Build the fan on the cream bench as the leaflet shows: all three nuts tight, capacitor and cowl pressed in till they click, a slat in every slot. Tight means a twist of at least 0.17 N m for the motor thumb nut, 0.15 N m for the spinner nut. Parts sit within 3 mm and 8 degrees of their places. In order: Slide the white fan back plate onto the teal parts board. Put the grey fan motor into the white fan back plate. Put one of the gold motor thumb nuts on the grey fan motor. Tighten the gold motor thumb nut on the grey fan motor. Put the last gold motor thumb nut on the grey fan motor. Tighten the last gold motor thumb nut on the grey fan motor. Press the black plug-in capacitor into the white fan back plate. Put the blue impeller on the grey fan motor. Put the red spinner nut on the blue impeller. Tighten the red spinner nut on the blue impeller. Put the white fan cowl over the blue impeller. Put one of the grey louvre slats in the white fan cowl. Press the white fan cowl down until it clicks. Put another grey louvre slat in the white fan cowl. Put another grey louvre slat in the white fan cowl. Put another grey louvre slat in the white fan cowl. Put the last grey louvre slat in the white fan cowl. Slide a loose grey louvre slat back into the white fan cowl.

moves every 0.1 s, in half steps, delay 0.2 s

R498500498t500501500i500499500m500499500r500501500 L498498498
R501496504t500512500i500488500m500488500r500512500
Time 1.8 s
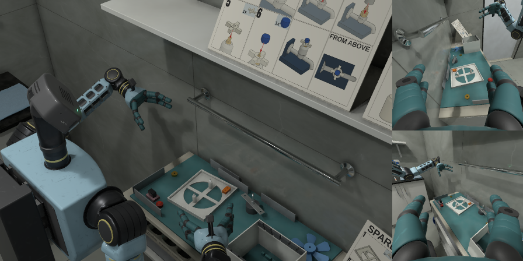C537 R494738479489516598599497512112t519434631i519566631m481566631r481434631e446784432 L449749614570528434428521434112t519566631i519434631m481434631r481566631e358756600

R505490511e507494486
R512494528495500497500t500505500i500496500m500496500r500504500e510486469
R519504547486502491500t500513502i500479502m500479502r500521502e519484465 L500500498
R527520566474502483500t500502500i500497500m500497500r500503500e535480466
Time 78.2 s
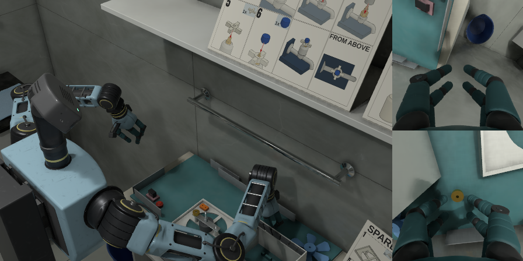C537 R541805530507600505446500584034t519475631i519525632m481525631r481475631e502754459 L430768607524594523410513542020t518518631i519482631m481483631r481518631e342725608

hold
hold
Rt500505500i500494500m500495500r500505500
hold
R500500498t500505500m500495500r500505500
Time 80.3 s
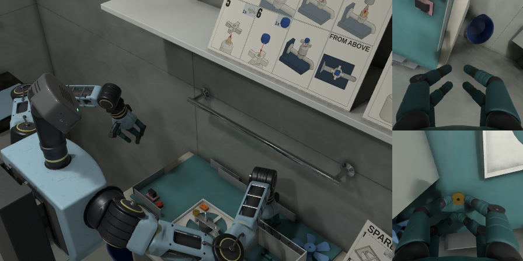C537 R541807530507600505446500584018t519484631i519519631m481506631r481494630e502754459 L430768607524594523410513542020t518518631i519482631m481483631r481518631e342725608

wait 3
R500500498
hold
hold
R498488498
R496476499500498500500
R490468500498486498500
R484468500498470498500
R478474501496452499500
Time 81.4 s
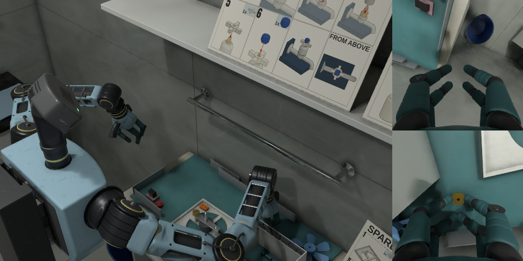C537 R540804530507600505444500583018t519484631i519519631m481506631r481494630e503753458 L430768607524594523410512542020t518518631i519482631m481483631r481518631e342725608

R472482502494438499500
R470488503493428497500
R466494503493422497500
R468494503491420498500
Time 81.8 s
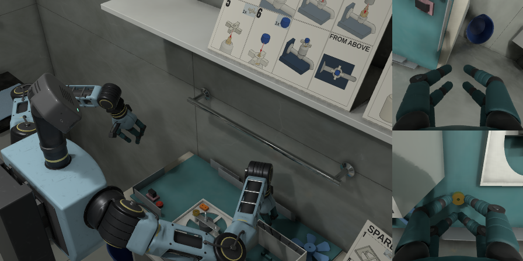C537 R536801530507600504421503562018t519484631i519519631m481506631r481494630e504752457 L430768607524594523410512542020t518518631i519482631m481483631r481518631e342725608

R468492503491418498500
R471490500491418498500
R471488500492418500500
R473488498492418500500
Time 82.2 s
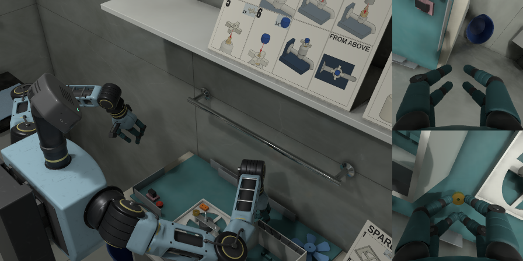C537 R531800531507600502402507520018t519484631i519519631m481506631r481494630e504750457 L430768607524594523410513542020t518518631i519482631m481483631r481518631e342725608

R475486497492418500500
R477484497494418499500
R477484497494418499500
R479484498494418499500
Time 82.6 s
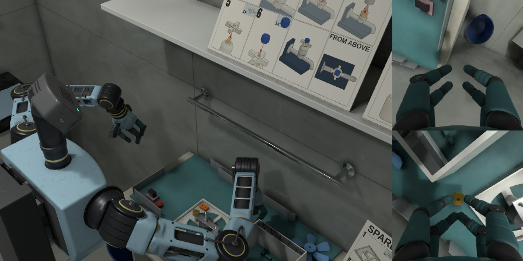C537 R527798531507600501404507473018t519484631i519519631m481506631r481494630e505748456 L430768607524594523410513542020t518518631i519482631m481483631r481518631e342725608

R479484498492416502500
R481482498492418502500
R481482496492418502500
R481482496492418502500
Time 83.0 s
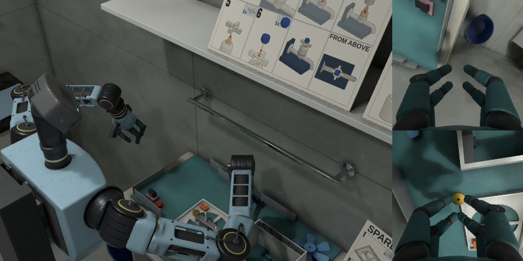C537 R524795531506600500427505432018t519484631i519519631m481506631r481494630e506746455 L430768607524594523410513542020t518518631i519482631m481483631r481518631e342725608

R481482496494418501500
R481482496494418501500
R480484494494418501500
R480486494492416502500
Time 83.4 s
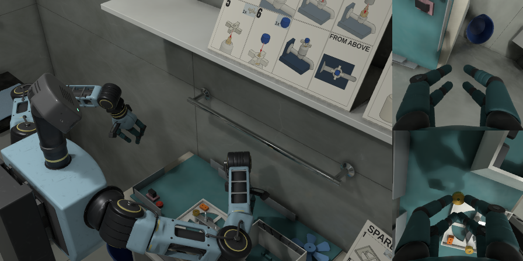C537 R521792530506600499465501406018t519484631i519519631m481506631r481494630e507744455 L430768607524594523410513542020t518518631i519482631m481483631r481518631e342725608

R480486494492416502500
R480486492492418502500
R478486493494418501500
R477488491495418503500
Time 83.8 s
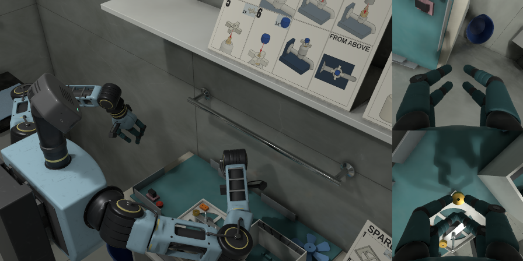C537 R518790529506600498512497401018t519484631i519518631m481506631r481494630e508742455 L430768607524594523410513542020t518518631i519482631m481483631r481518631e342725608

R477488491495418503500
R477490489493418504500
R477490489493418504500
R477492487493418504500
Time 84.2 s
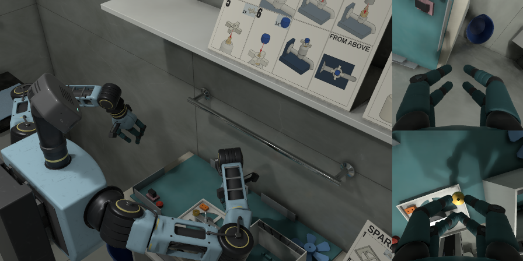C537 R514788528506600497556494417018t519484631i519518631m481506631r481494630e508740453 L430768607524594523410513542020t518518631i519482631m481483631r481518631e342725608

R477492487495418503500
R476494485495418503500
R476496485493416506500
R476498485493416506500
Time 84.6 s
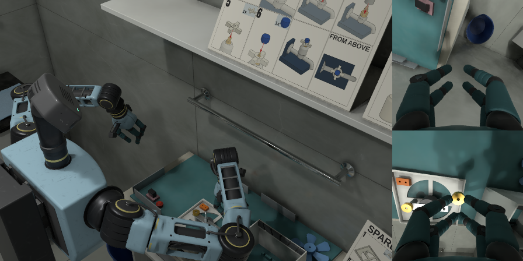C537 R511787526506600496587493452018t519484631i519518631m481506631r481494630e509739452 L430768607524594523410513542020t518518631i519482631m481483631r481518631e342725608

R476498485493418506500
R474502483493418506500
R473506481493418506500i500483494
R474512483495420505500
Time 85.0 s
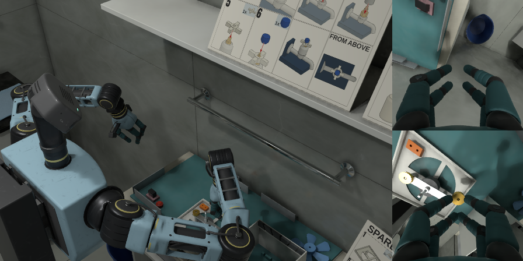C537 R507787524505600495600494497018t519484631i519518631m481506631r481494630e509737450 L430768607524594523410513542020t518518631i519482631m481483631r481518631e342725608

R478516484495426505500
R483520489495436505500
R488520492497446505500
R493520495497460503500
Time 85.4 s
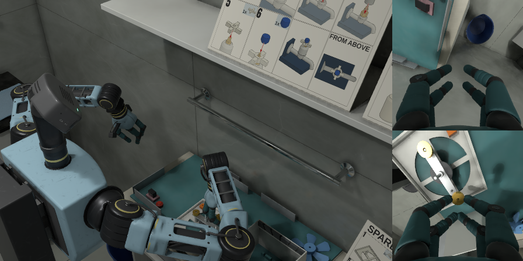C537 R503790521505600494592498539018t519484631i519518631m481506631r481494630e509737449 L430768607524594523410513542020t518518631i519482631m481483631r481518631e342725608

R495518495498474502500
R497512497
R498506498500494500500
hold
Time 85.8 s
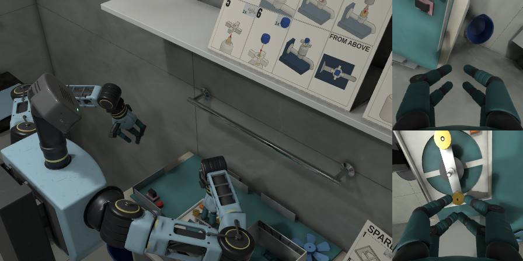C537 R503793521505600493583500556018t519484631i519518631m481506631r481494630e508738448 L430768607524594523410513542020t518518631i519482631m481483631r481518631e342725608

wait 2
R498500498
R498502498502500500500
R498504498
R498506498
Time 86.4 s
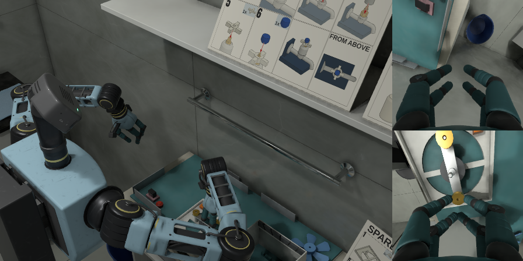C537 R502793521505600493583500556018t519484631i519518631m481506631r481494630e508738449 L430768607524594523410513542020t518518631i519482631m481483631r481518631e342725608

R498508498
R498510498
R500510498
R500510498
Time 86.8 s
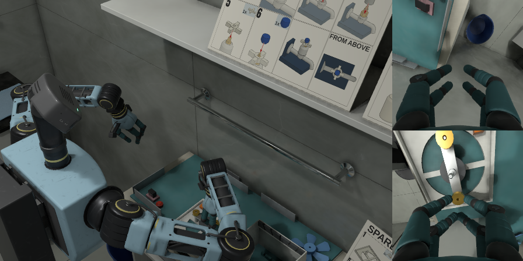C537 R502794521505600494583499556018t519484631i519518631m481506631r481494630e508739448 L430768607524594523410513542020t518518631i519482631m481483631r481518631e342725608

R500510498
R498510498
R498508498
hold
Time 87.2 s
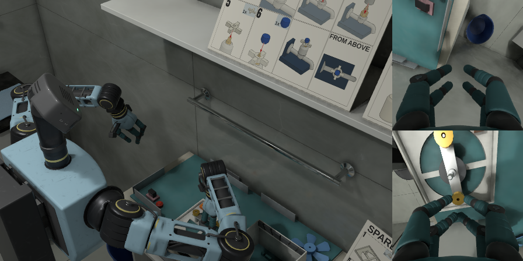C537 R502796521505600494583499556018t519484631i519518631m481506631r481494630e508739448 L430768607524594523410513542020t518518631i519482631m481483631r481518631e342725608

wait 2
Rt500504499i500492497m500494497r500506497
Rt500499500i500499500m500499500r500499500
Rt500498500i500502500m500502500r500498500
Rt500496500i500504500m500504500r500496500
Rt500491500i500509500m500516500r500485500
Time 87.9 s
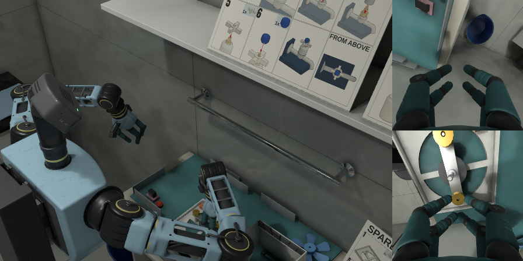C537 R502797521505600494583499556021t519482631i519520631m481507631r481492631e508739448 L430768607524594523410513542020t518518631i519482631m481483631r481518631e342725608

R500500498m500516500
Rt500497500i500502499r500488500
Ri500498499r500494500
Ri500497500
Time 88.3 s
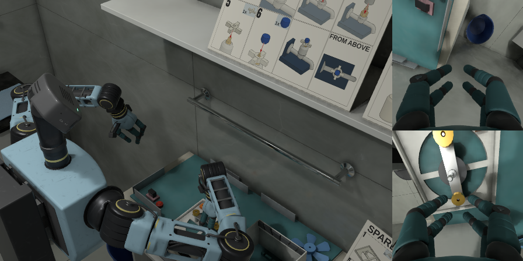C537 R502797521505600494583499556036t519474631i519527631m481521631r481479631e508740448 L430768607524594523410513542020t518518631i519482631m481483631r481518631e342725608

hold
Rm500501500
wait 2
R500486500t500511500i500495500m500490500r500510500
R502474502500492500500
R505474505503458503500t500505500i500494500m500495500r500504500
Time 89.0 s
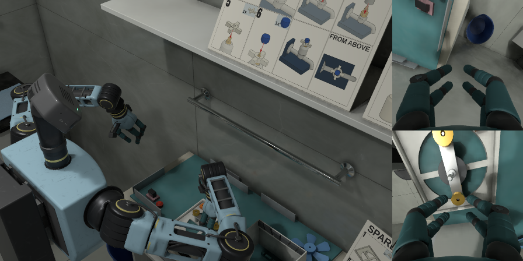C537 R502797521505600494583499556032t519476631i519524631m481524631r481476631e508739448 L430768607524594523410513542020t518518631i519482631m481483631r481518631e342725608

R510486508504420509500i500494500m500496500r500504500
R511496512505390511500t500498500i500495500
R511500512506384511500t500504499i500497499m500496499r500503499
R508500508506414507500t500508498i500493497m500492497r500508497
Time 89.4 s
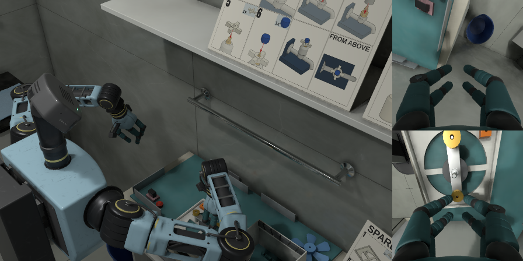C537 R503794522504600496565500576017t519483631i519517631m481515631r481484631e509738448 L430768607524594523410513542020t518518631i519482631m481483631r481518631e342725608

R503500503505452505500t500502499i500497499m500498499r500502499
R500498502502480502500t500503499i500491498m500493498r500507498
Rt500498502i500502502m500504502r500497502
Rt500499501m500504502
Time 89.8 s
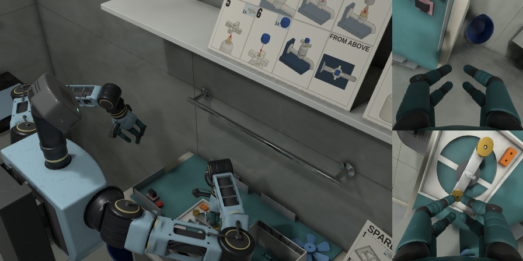C537 R505794524500600500524500597007t519488630i519512630m481510629r481490629e509737447 L430768607524594523410513542020t518518631i519482631m481483631r481518631e342725608

hold
R498506498
R498514498i500501500
R497518495500522500500
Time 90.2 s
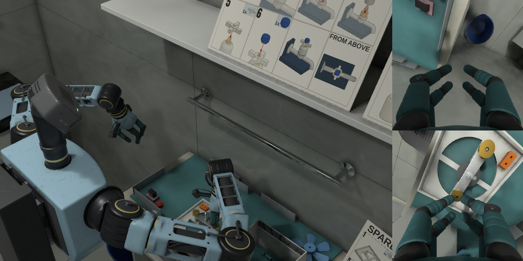C537 R505794524500600500523500597010t519487631i519513631m481513631r481487631e509737447 L430768607524594523410513542020t518518631i519482631m481483631r481518631e342725608

R495512489500560500500
R493510485500594500500t500499501
R488510484500614500500
R486510485500624500500
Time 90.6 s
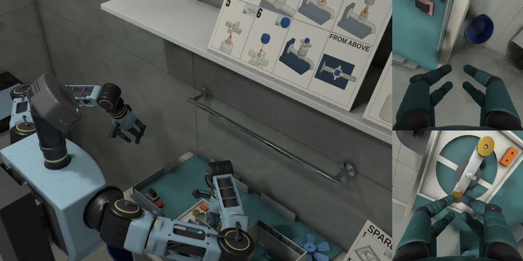C537 R504795523500600500540500592010t519487630i519514631m481513631r481487631e508738446 L429768607524594523410513542020t518518631i519482631m481483631r481518631e342725608

R483510487500626500500
R481510490500628500500t500498502
R480510492498628498500
R479510497498628498500
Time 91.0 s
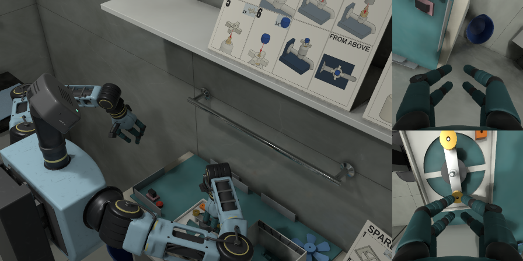C537 R502795521500600501589500546010t518488630i519514631m481513631r481487631e508739444 L429768607524594523410513542020t518518631i519482631m481483631r481518631e342725608

R480510500498628500500t501497502
R482506502498606500500i500499500
R490496500498568500500t501496502
R498492498498512498500
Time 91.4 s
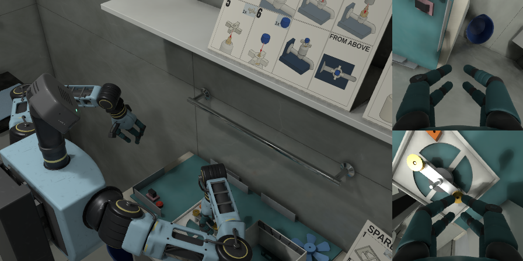C537 R499795520500600501597500477010t518488631i519514631m481513631r481487631e507741444 L429768607524594523410513542020t518518631i519482631m481483631r481518631e342725608

R507492496500452498500t500495501
R512494497500410500500 L498498498
R516496497500386500500t500501499
R518498498500378500500
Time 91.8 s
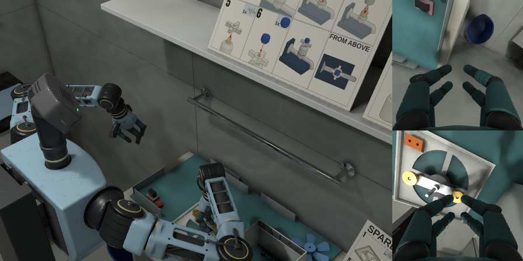C537 R499795521500600500597500474013t519484632i519513631m481513631r481487631e507741444 L430768607524594523410512542020t518518631i519482631m481483631r481518631e342725608

R519500502500376500500t500503499
R518498506500376500500
R517500511500374500500
R513500513500374500500
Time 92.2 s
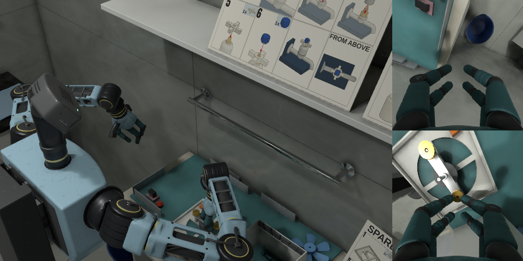C537 R502794521500600500591500541011t519486631i519513631m481513631r481487631e508739444 L430768607524594523410513542020t518518631i519482631m481483631r481518631e342725608

R510498516500374500500
R507504513500396500500
R504512507502434500500
R500516500502490500500
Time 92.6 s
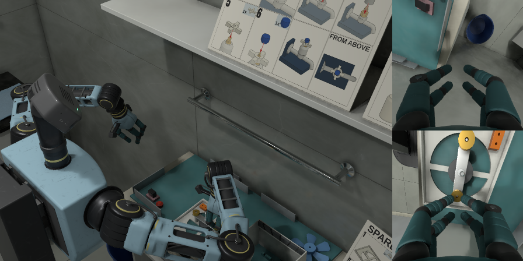C537 R504794523500600500543500591010t519487631i519513631m481513631r481487631e508738447 L430768607524594523410513542020t518518631i519482631m481483631r481518631e342725608

R494512491500548500500e499502494
R491510486500592500500e498502490
R488510484500616500500t500499501
R484510485500624500500
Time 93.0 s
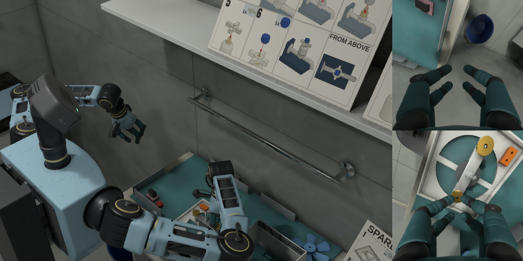C537 R504795523500600500539500592010t518487630i519513631m481513631r481487631e508738446 L429768607524594523410513542020t518518631i519482631m481483631r481518631e342725608

R483510487500626498500
R481510490498628498500
R480510492498628498500
R479510497498628500500t501498501
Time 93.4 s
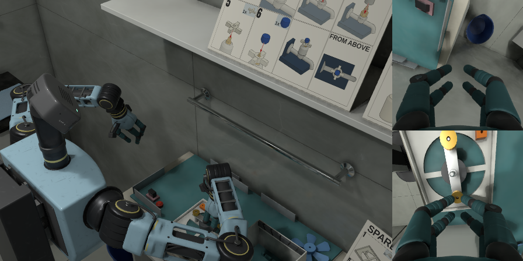C537 R502795521500600501588500547010t518487630i519514631m481513631r481487631e508739444 L429768607524594523410513542020t518518631i519482631m481483631r481518631e342725608

R478510501500628500500
R482504502498608500500t501498502
R488496503498570500500t501497502
R498492500498514500500
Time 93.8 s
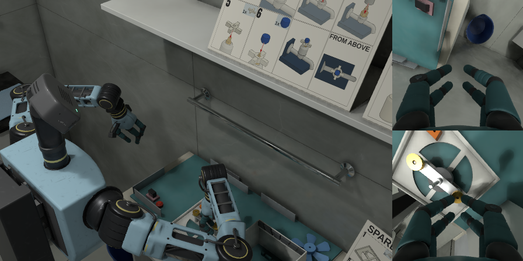C537 R499795520500600501598500478010t518488630i519514631m481513631r481487631e507741444 L429768607524594523410513542020t518518631i519482631m481483631r481518631e342725608

R505492497500454498500
R513494495500410498500
R515496495500386500500t500501499
R518498498500378500500
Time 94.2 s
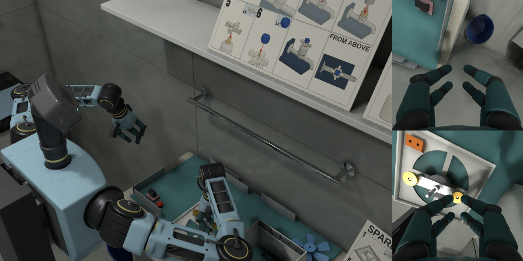C537 R499795521500600500597500474012t519485632i519513631m481513631r481487631e507740444 L430768607524594523410513542020t518518631i519482631m481483631r481518631e342725608

R519498504500376500500t499501499
R518498508500376500500
R517500511500374500500
R513500512500374500500
